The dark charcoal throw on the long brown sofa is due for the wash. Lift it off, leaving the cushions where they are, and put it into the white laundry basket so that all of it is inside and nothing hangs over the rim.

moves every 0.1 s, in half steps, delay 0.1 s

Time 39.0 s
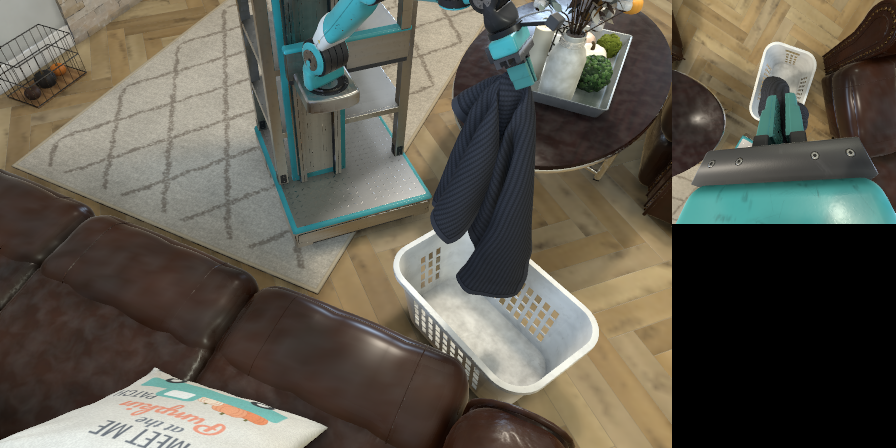C549 R593664484545580461450487414008e519642559

hold
hold
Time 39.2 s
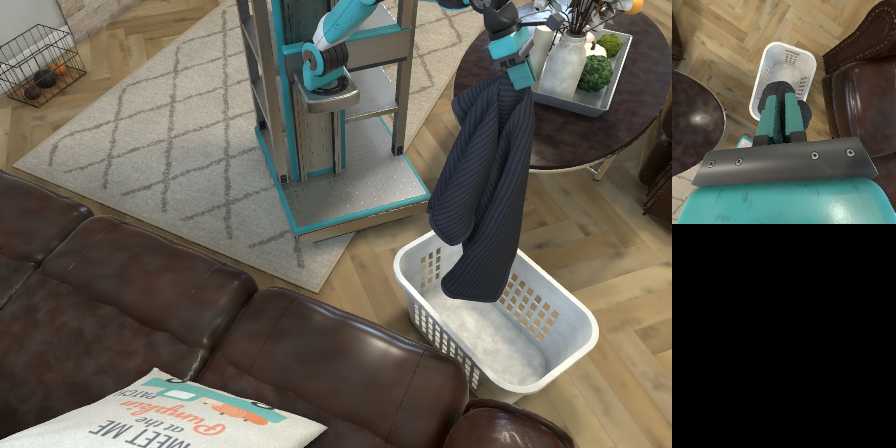C549 R593664484545580461450487414008e519642559

hold
hold
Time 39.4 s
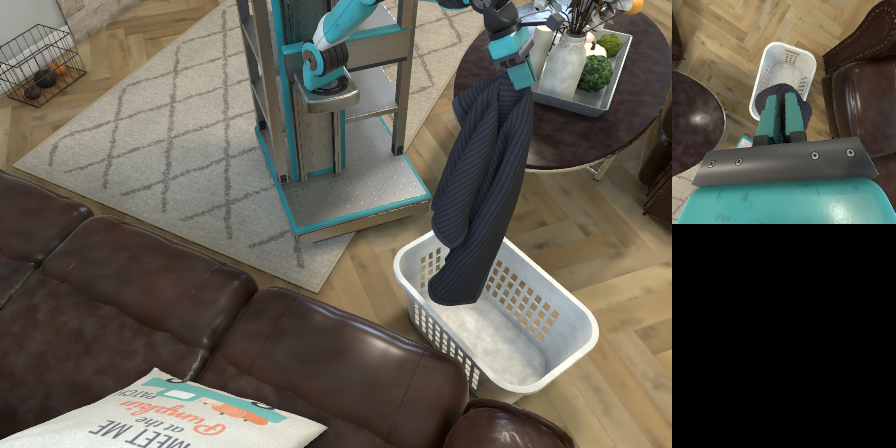C549 R593664484545580461450487414008e519642559

hold
hold
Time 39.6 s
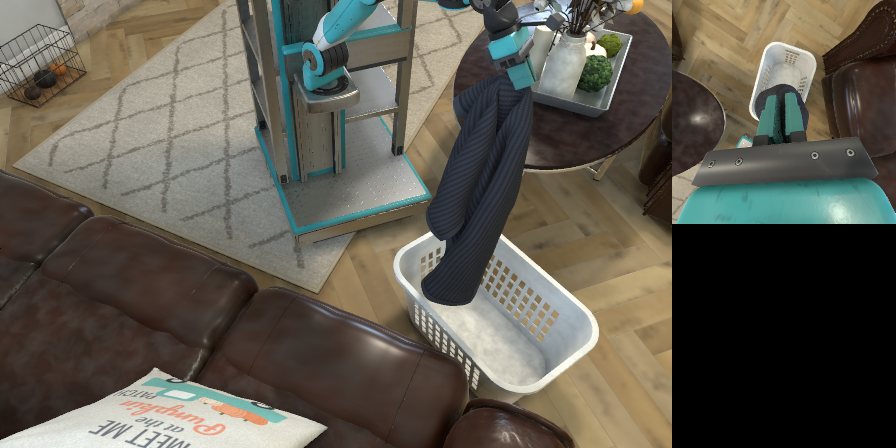C549 R593664484545580461450487414008e519642559

hold
hold
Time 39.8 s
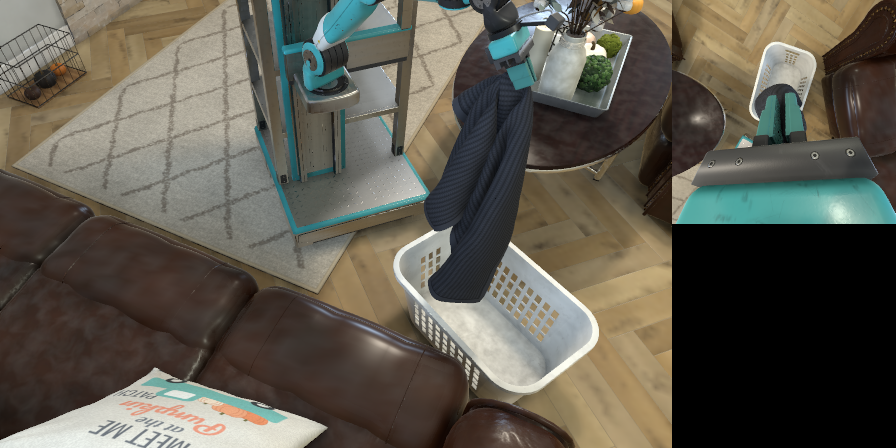C549 R593664484545580461450487414008e519642559

hold
hold
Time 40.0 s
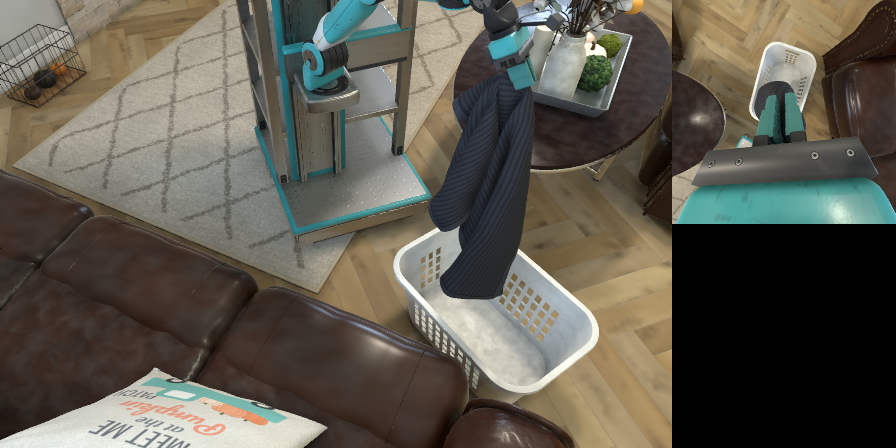C549 R593664484545580461450487414008e519642559

hold
hold
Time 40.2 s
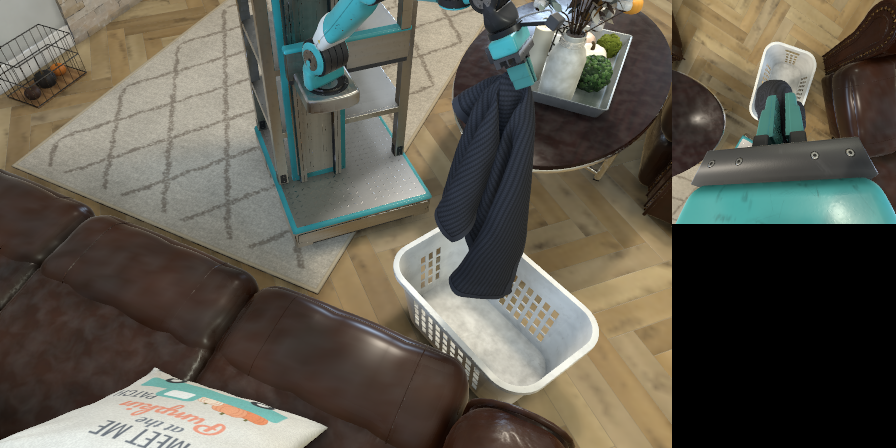C549 R593664484545580461450487414008e519642559

hold
hold
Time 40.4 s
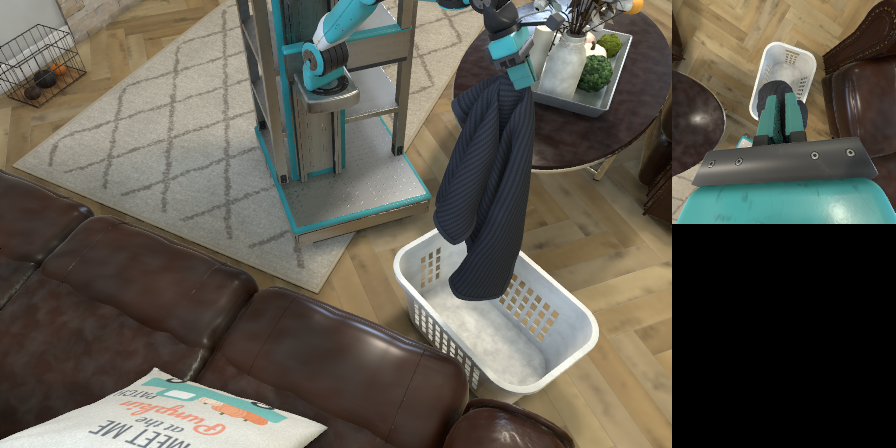C549 R593664484545580461450487414008e519642559

hold
hold
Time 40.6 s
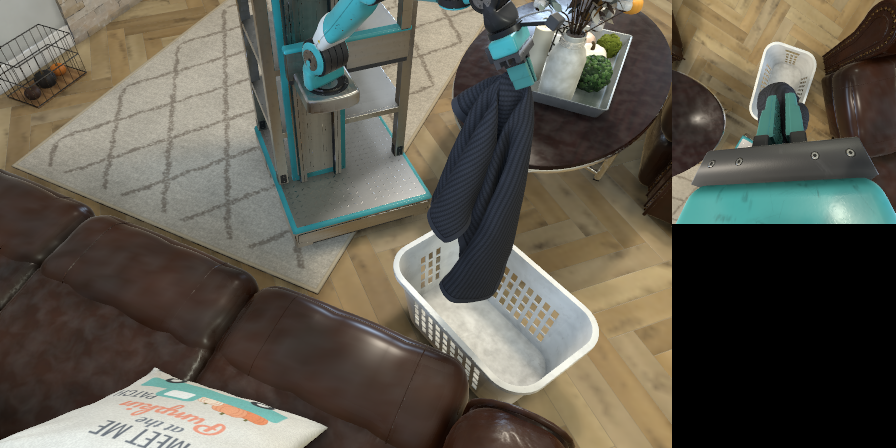C549 R593664484545580461450487414008e519642559

hold
hold
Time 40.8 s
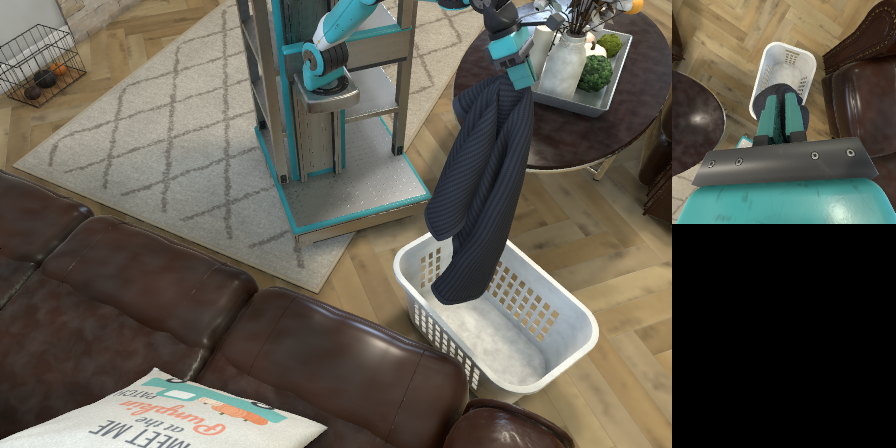C549 R593664484545580461450487414008e519642559

hold
hold
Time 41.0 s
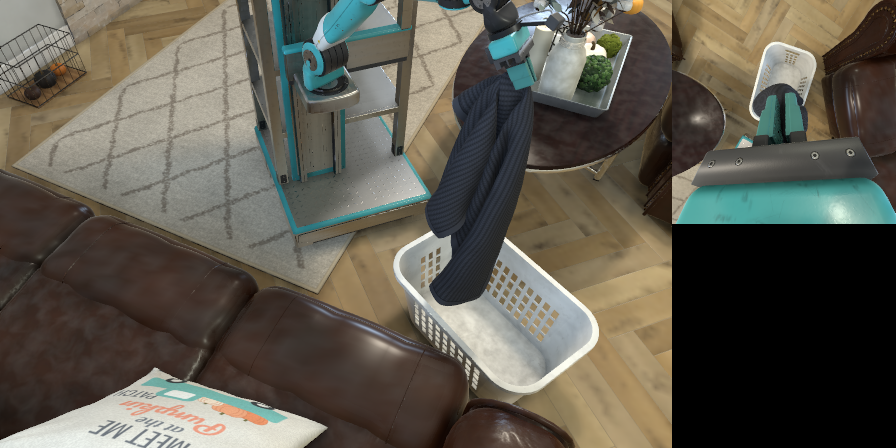C549 R593664484545580461450487414008e519642559

hold
hold
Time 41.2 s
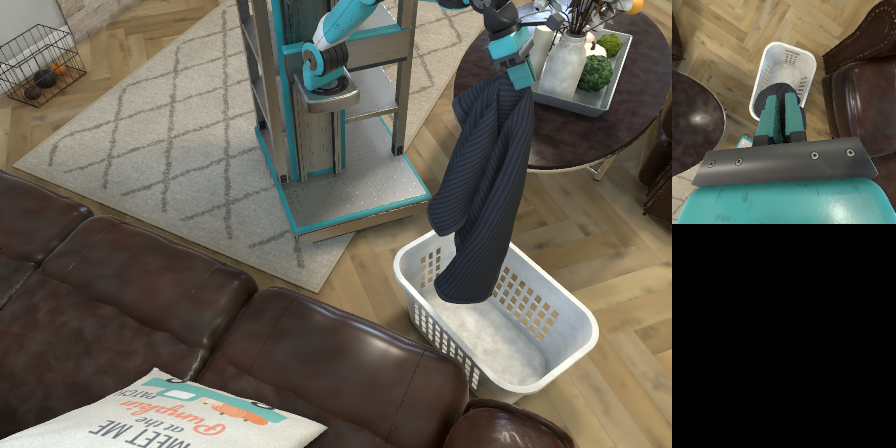C549 R593664484545580461450487414008e519642559

hold
hold
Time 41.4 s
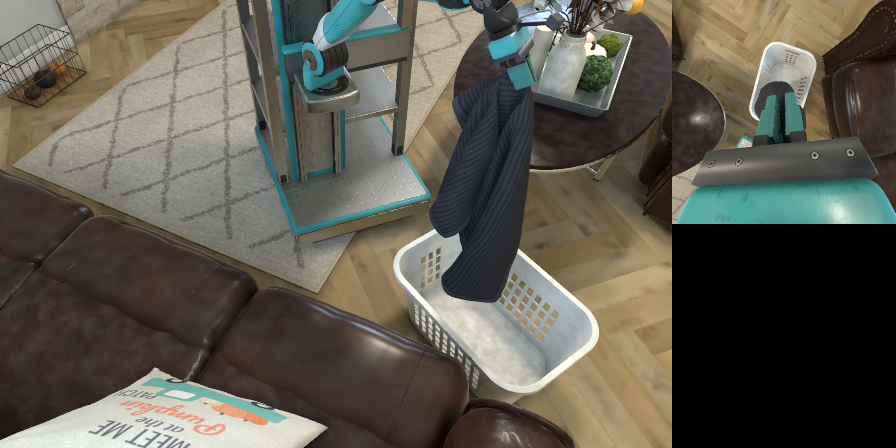C549 R593664484545580461450487414008e519642559

hold
hold
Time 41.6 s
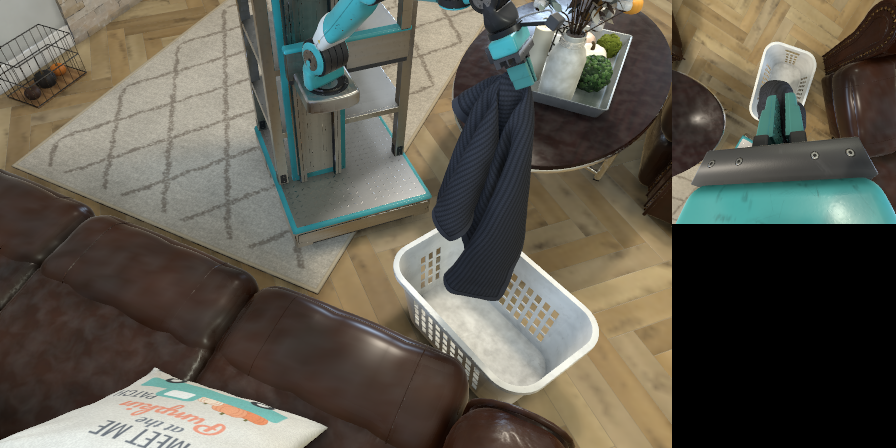C549 R593664484545580461450487414008e519642559

hold
hold
